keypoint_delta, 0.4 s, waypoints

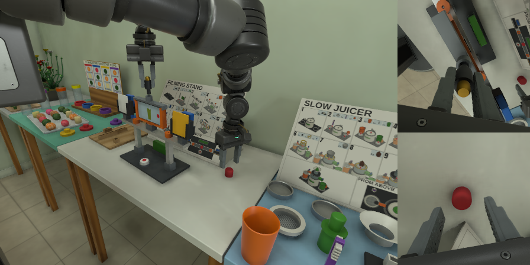R 119 389 623, 0 100 0, -84 0 -53, 53. L -168 134 698, 0 100 0, 99 0 16, 22. Base. Camera 448, 1 41 91, 100 -2 0

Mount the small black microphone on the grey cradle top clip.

R501500500 L500516500496500499504500501 B500500500
